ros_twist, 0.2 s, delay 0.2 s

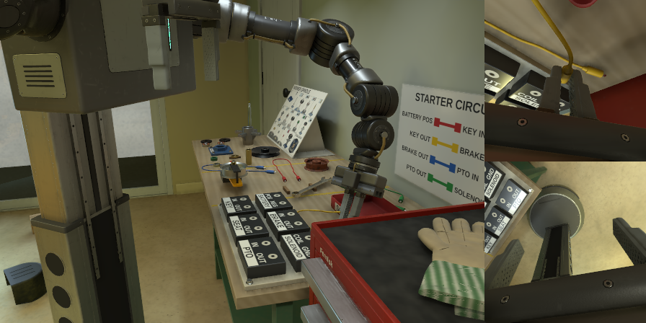R 344 -177 420, 0 0 -100, 0 -100 0, 110. L 502 196 62, -17 -38 -91, 92 -40 0, 11. Base. Camera 630 -616 454, -42 86 -29, 90 42 -3

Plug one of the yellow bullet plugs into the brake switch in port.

right_twist: {linear: {x: 0.000, y: 0.000, z: 0.000}, angular: {x: 0.00, y: 0.00, z: 0.00}}
right_gripper: {position: 0.110}
left_twist: {linear: {x: -0.031, y: 0.006, z: 0.100}, angular: {x: 0.40, y: -0.13, z: 0.56}}
left_gripper: {position: 0.000}
cmd_vel: {linear: {x: 0.000, y: 0.000}, angular: {z: 0.00}}
